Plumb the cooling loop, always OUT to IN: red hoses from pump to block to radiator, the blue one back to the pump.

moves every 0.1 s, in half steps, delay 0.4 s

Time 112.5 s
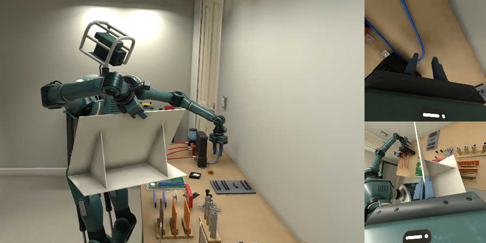C513 R471567568541560569548550428003e388554570 L564670774503600502571500430035e496589792

L500508500
hold
hold
L500502500500500500495
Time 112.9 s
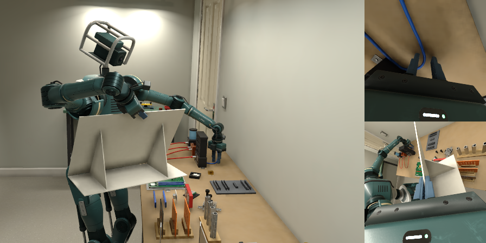C513 R471567568541560569548550428003e388554570 L563681774502600502571500430030e497594789

hold
L500502500500498500495
L500502500500498500495
hold
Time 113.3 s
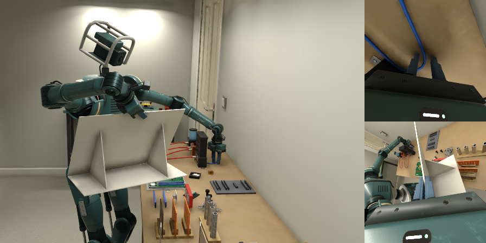C513 R471567568541560569548550428003e388554570 L563682774503600502571500430030e497595788

L500502500500500500495
hold
L500502500500500500495
hold
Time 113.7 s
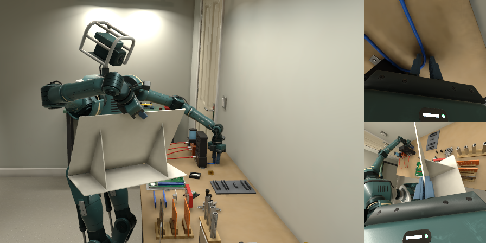C513 R471567568541560569548550428003e388554570 L563682773503600502572500430020e496595789

L500502500500500500497
hold
L500502500500502500497
hold
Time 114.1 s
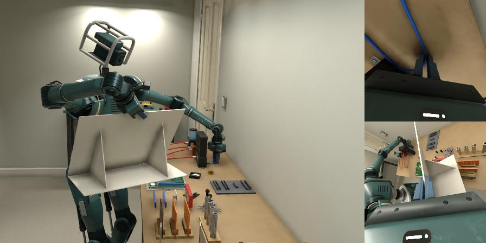C513 R471567568541560569548550428003e388554570 L563682773503600502572500430011e496595789

hold
hold
hold
L500466502
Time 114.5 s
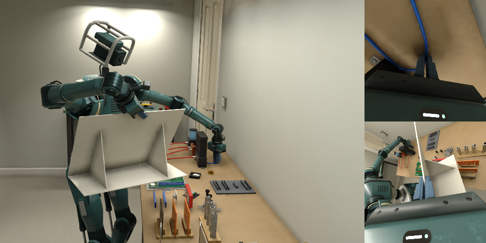C513 R471567568541560569548550428003e388554570 L563682773503600502571500430006e496595789

L499426504e494454533
L499402514503502496500
L497402526505504495500
L497402538508508491500
L498402544510510490500
L497400546510510490500
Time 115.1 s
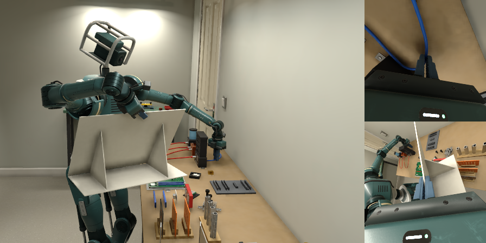C513 R471567568541560569548550428003e388554570 L563674774503600502571499430006e496590792

L497398548508510489500
L497400548508510487500
L497400548510510488500
L497400546510510488500
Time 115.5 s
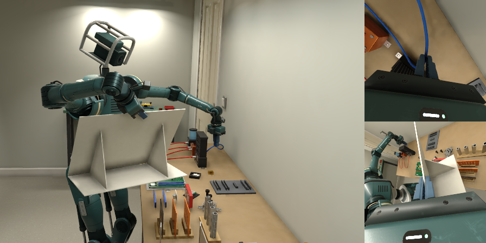C513 R471567568541560569548550428003e388554570 L562653781509599507567499426006e490580803

L497402546510510490500
L497402550510510490500
L496404552508510487500
L498408555508510487500
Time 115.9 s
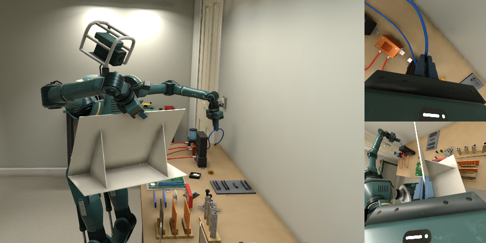C513 R471567568541560569548550428003e388554570 L561631791519597513561499421006e482574811

L497414558508510487500
L495424558508508487500
L495428558509510485500
L495432560507510485500
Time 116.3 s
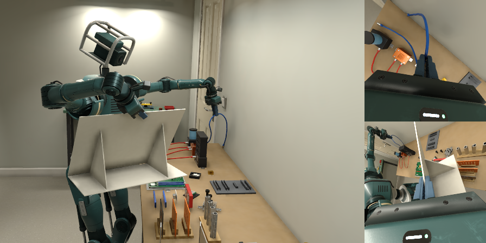C513 R471567568541560569548550428003e388554570 L560609802529594518555499417006e475570816

L496434562507510485500
L496434564507510485500
L496436564507510483500
L494436564507510483500
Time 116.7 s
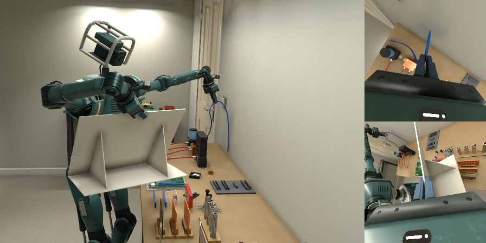C513 R471567568541560569548550428003e388554570 L559592815539590521549499413006e470569819

L494434562507510485500
L495430558509510485500
L497424548509510483500
L498408534507510485500
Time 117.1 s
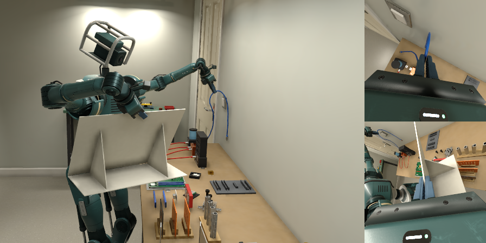C513 R471567568541560569548550428003e388554570 L558578828550584522542499409006e466569822

L497398516505508487500
L501394496504506489500e537458474
L501392482504506491500e534450470
L501388476504504491500
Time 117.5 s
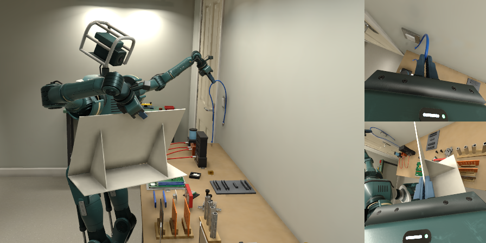C513 R471567568541560569548550428003e388554570 L556563841561576522534500406006e465568822

L501390474504504491500
L501392472504506491500
L502398466504506489500
L503414442504506489500
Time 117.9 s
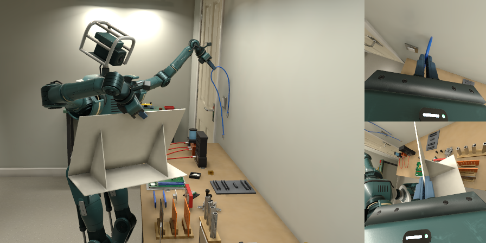C513 R471567568541560569548550428003e388554570 L556540841568570520529499404006e473559816

L505440418502506488500
L509468400502508488500
L510490392502508488500
L510502392502506488500
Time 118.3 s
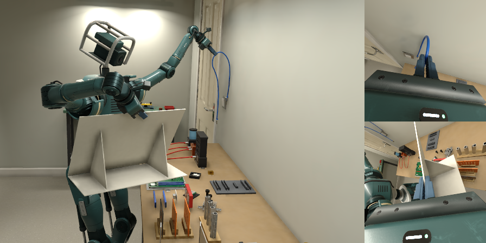C513 R471567568541560569548550428003e388554570 L557517835574565518524500403006e480544806

L509504390502508488500
L507502389502508490500
L506500395500508492500
L504500436499506494500
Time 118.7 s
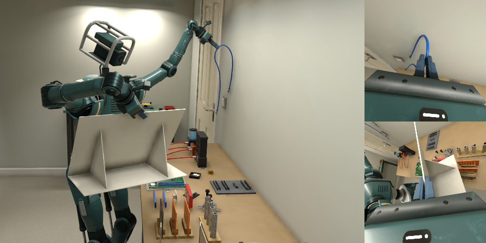C513 R471567568541560569548550428003e388554570 L558508814580558516519500402006e482544804

L502502478
hold
L499500504500500500500
hold
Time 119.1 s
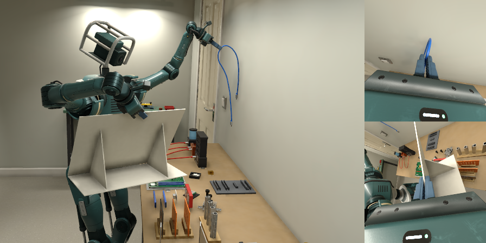C513 R471567568541560569548550428003e388554570 L560508791585552513515500401006e486547802

B497500499
B489501496
B477502492
B466502488
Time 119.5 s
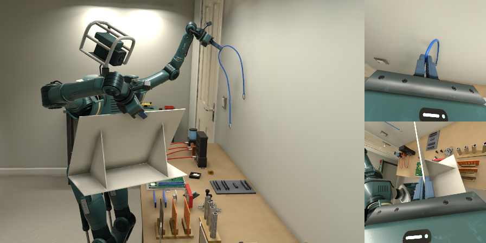C513 R471567568541560569548550428003e388554570 L560509788585551512513500401006e486548802

B457503485
B449504482
B443505479
B438506477
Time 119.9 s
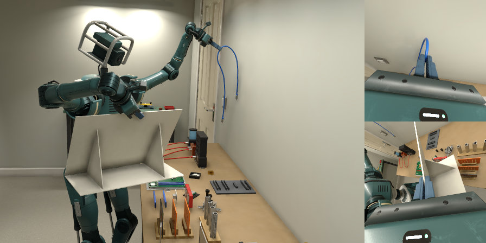C513 R466568569541560568547550427003e382554572 L558509788585551511512500401006e483547802

B434506476
B433506476
B435506476
B437505477
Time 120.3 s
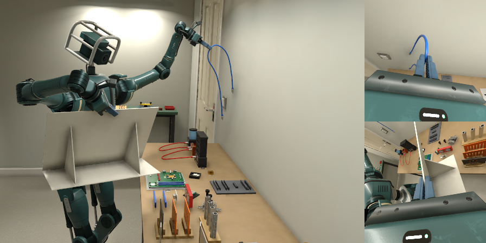C513 R439568575545560566543550425003e356554582 L543509789586551506507500400006e469547807

B443505479
B448504481
B457504484
B466503488
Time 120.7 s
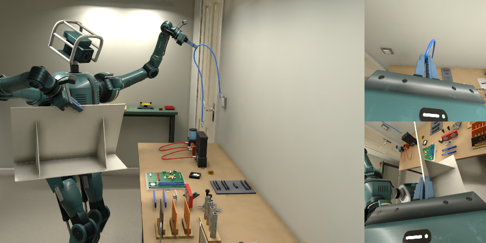C513 R403567586550560562537550422003e321554599 L522508792586551500500500400006e451547815

B476502491
B487501495
hold
hold
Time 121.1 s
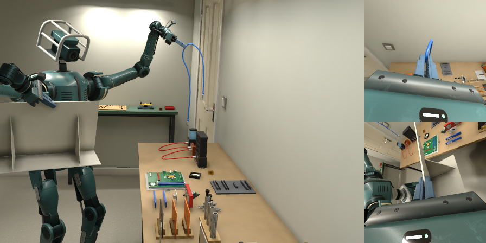C513 R375567597554560559533550420003e294554614 L506508795586551495494500400006e437547822

hold
hold
hold
hold
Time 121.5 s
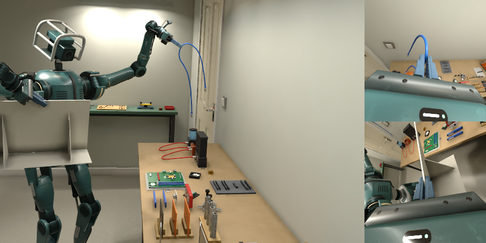C513 R367567600555560558531550419003e287554619 L502508796586551493492500400006e433547825

hold
hold
hold
hold
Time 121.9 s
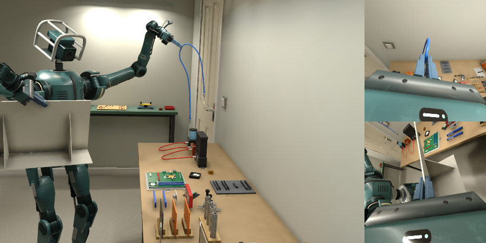C513 R368567600554560559531550419003e287554619 L502509796586551493492500400006e433547825

hold
hold
hold
hold
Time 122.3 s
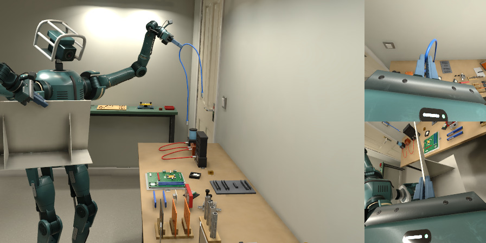C513 R368567600554560558531550419003e287554619 L502509796586551493492500400006e433547825

hold
hold
hold
hold
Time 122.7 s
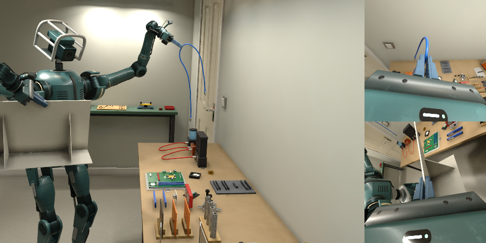C513 R368567600554560558531550419003e287554619 L502509796586551493492500400006e433547825

hold
hold
hold
hold
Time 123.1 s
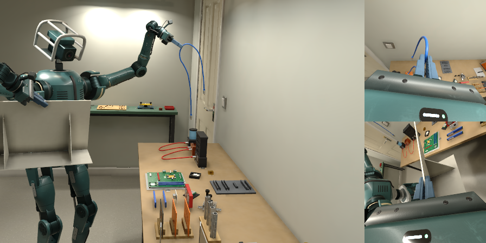C513 R368567600554560558531550419003e287554619 L502509796586551493492500400006e433547825

hold
hold
hold
hold
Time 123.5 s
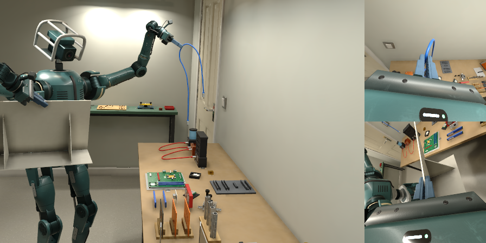C513 R368567600554560558531550419003e287554619 L502509796586551493492500400006e433547825

hold
hold
hold
hold
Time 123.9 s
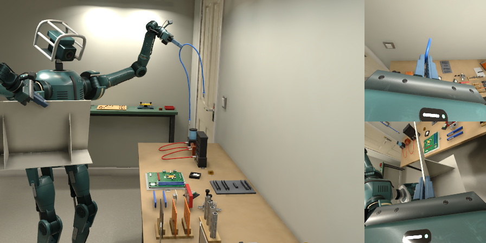C513 R368567600554560558531550419003e287554619 L502509796586551493492500400006e433547825

hold
hold
hold
hold
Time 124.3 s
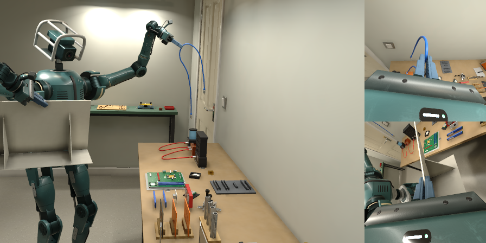C513 R368567600554560558531550419003e287554619 L502509796586551493492500400006e433547825

hold
hold
hold
hold
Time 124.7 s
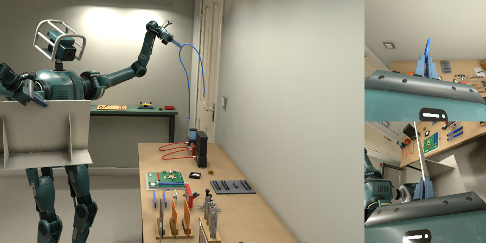C513 R368567600554560558531550419003e287554619 L502509796586551493492500400006e433547825

hold
hold
hold
hold
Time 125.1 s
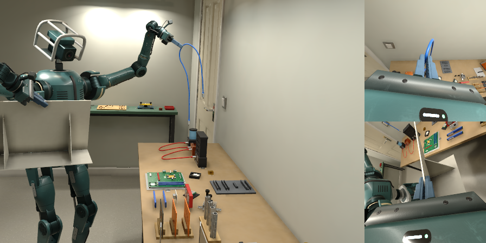C513 R368567600554560558531550419003e287554619 L502509796586551493492500400006e433547825

hold
hold
hold
L502518480504514503500
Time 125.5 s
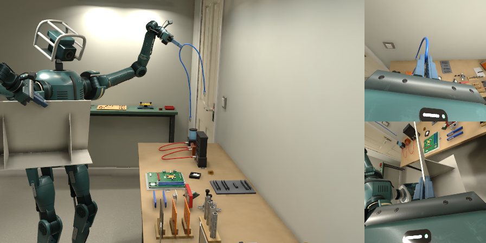C513 R368567600554560558531550419003e287554619 L502509796586551493492500400006e433547825

L502536460507530507500
L503544454506536509500
L502544456506534509500
L500544455506536509500
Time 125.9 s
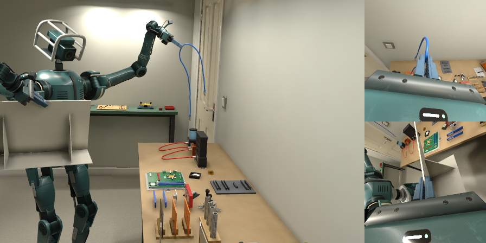C513 R368567600554560558531550419003e287554619 L502509796586551493492500400006e433547825

L501542453506536509500
L500542455506534509500
L501542453508536510500
L498542455509536508500
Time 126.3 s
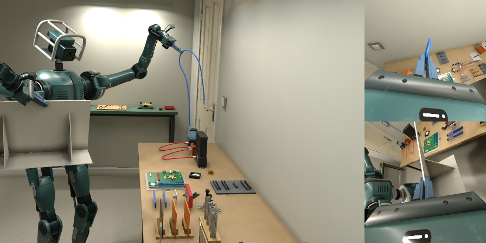C513 R368567600554560558531550419003e287554619 L503517787579557476469504405006e434551826

L498542455507534507500
L498542457506534509500
L500542457506534509500
L498544457506536509500
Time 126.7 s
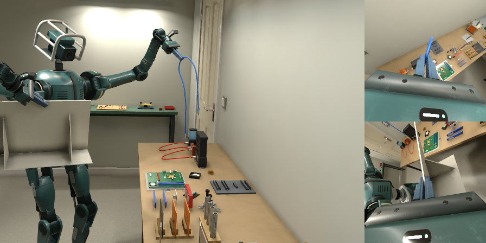C513 R368567600554560558531550419003e287554619 L503527776566564460444506417006e435554824

L498542459506536509500
L497540461506534509500
L497540463506534509500
L496542467506534509500
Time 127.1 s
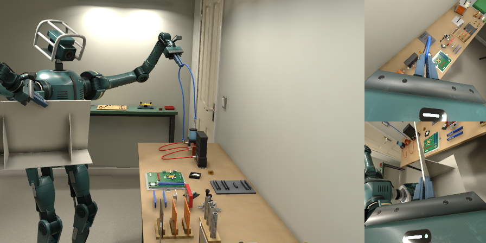C513 R368567600554560558531550419003e287554619 L503536766549570449424506435006e438556821

L497544473507530507500
L500558480507522505500
L499570486507512503500
L493576497506506501500
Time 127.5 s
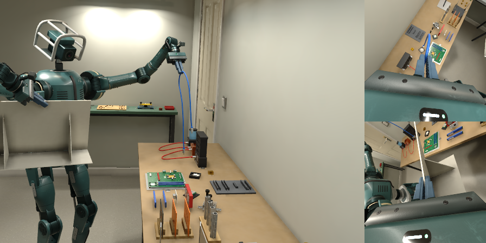C513 R368567600554560558531550419003e287554619 L503545758529576442410502457006e440557814

L480576506504506501500
L463572515
L449568521502500502500
L445564524
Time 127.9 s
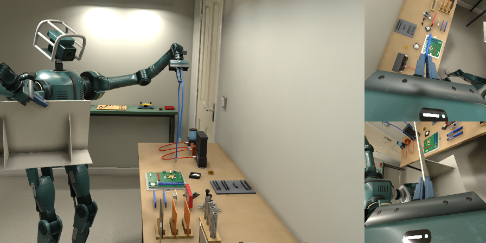C513 R368567600554560559531550419003e287554619 L503558752516580443404500474006e442560811

L443562524
L443564524
L443564524
L444562526
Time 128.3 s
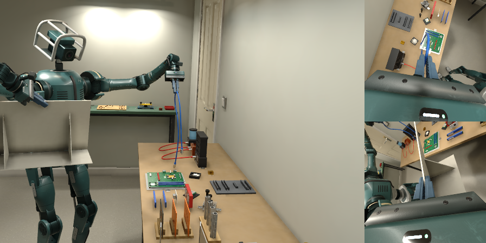C513 R368567600554560559531550419003e287554619 L495574755514582445403500476006e438570823

L448564529502502502500
L453570542
L457576555502504502500
L461578564504506501500
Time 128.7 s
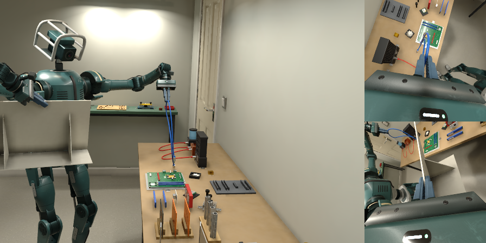C513 R368567600554560559531550419003e287554619 L483588760514582445403500475006e428574839

L467578565504506501500e442480538
L469578565504506501500e445482530
L467578567502506500500
L467580569504506501500
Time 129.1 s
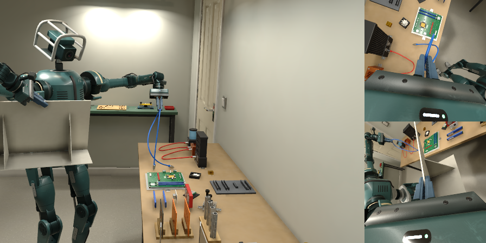C513 R368567600554560559531550419003e287554619 L473603769513583446403500477006e414570851

L467580567504506501500
L467578565504506501500
L467578567504504503500
L467578567504504501500
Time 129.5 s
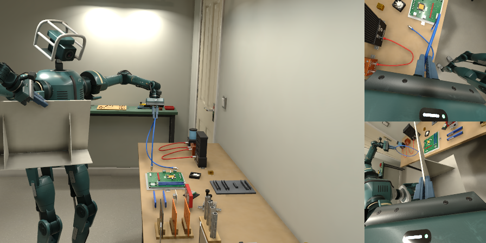C513 R368567600554560558531550419003e287554619 L465620783510585448402501481006e402565858

L469578567504506501500
L469578567504506501500
L469578567504506501500e495514503
L467578567504506501500
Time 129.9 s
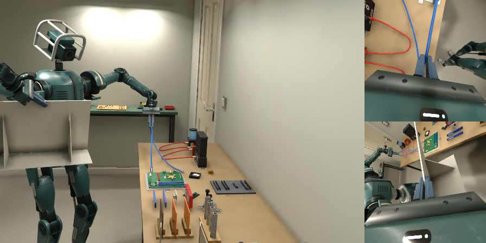C513 R368567600554560559531550419003e287554619 L458638797507586450401500485006e395562860

L467578565504506501500
L470574562504504499500
L475570554
L479564545502502500500
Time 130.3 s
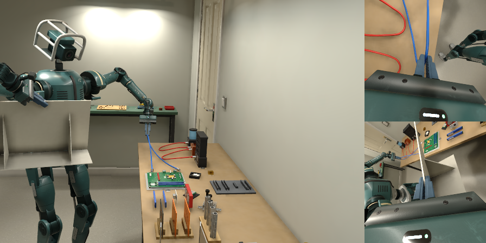C513 R368567600554560559531550419003e287554619 L451655812505588452401500489006e393562861

L485558536502502500524
L492534519
L497512506
hold
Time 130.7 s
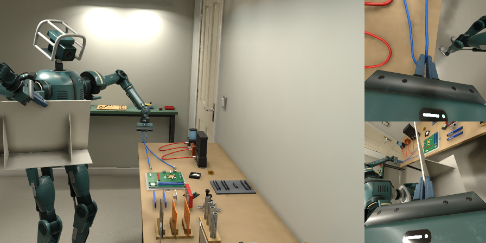C513 R368567600554560559531550419003e287554619 L444671825504589454400500492006e395566861

hold
hold
L500492500500500500510
L503456496
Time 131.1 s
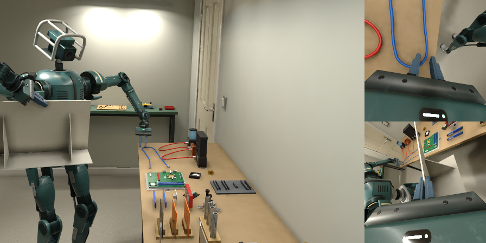C513 R368567600554560558531550419003e287554619 L442679830503589455400500493028e398569860

L508420487500498500500
L528428460498492500500e477476506
L548458432496486499500e511498496
L561484416494484499500
